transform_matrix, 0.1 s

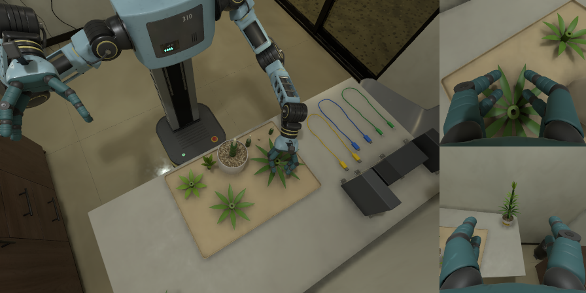R 406 -396 504, 93 -12 -34, -6 -98 19, 112, tips 19 -66 131, 19 66 131, -19 66 131, -19 -66 131. L 644 134 76, 52 -42 -74, -62 -79 1, 35, tips 19 25 131, 19 -26 131, -19 -25 131, -19 25 131. Base. Camera 777 -221 908, -36 22 -91, 50 87 1
right matrix: 0.359 -0.055 0.932 0.406 0.160 -0.980 -0.120 -0.396 0.920 0.192 -0.343 0.504; gripper: 0.112; thumb: 0.019 -0.066 0.131; index: 0.019 0.066 0.131; middle: -0.019 0.066 0.131; ring: -0.019 -0.066 0.131
left matrix: 0.587 -0.618 0.523 0.644 -0.456 -0.786 -0.417 0.134 0.669 0.007 -0.743 0.076; gripper: 0.035; thumb: 0.019 0.025 0.131; index: 0.019 -0.026 0.131; middle: -0.019 -0.025 0.131; ring: -0.019 0.025 0.131
base: 0.000 0.000 0.000

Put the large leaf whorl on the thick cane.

right matrix: 0.359 -0.055 0.932 0.406 0.160 -0.980 -0.120 -0.396 0.919 0.192 -0.343 0.504
left matrix: 0.588 -0.618 0.522 0.616 -0.456 -0.786 -0.418 0.152 0.668 0.008 -0.744 0.083; middle: -0.019 -0.025 0.130; ring: -0.019 0.025 0.130
